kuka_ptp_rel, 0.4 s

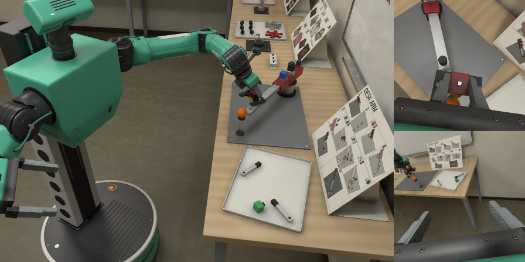R joints 4 59 50 126 -69 89 -3, 404 -415 348, 62 65 -44, 67 -73 -12, 110. L joints 81 58 -68 111 -124 112 96, 600 410 202, 31 46 -83, 83 -56 0, 33. Torso joints 548. Base. Camera 930 -722 938, -36 69 -63, 88 47 1

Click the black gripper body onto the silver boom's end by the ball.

R: PTP_REL {A1 -0.47, A2 -0.92, A3 0.14, A4 0.39, A5 -0.47, A6 0.20, A7 -0.43}
L: PTP_REL {A1 4.66, A2 1.26, A3 -12.33, A4 -1.41, A5 3.30, A6 0.16, A7 17.70}
L: GRIP(23.6)
SET_torso({t1 6.0})
